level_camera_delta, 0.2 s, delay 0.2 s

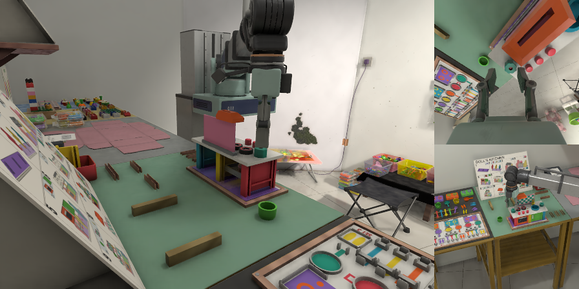R 94 135 518, 0 100 0, 18 0 98, 43. Camera 269, 0 28 96, 100 -1 0

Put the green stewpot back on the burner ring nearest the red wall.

R506521427500501500502
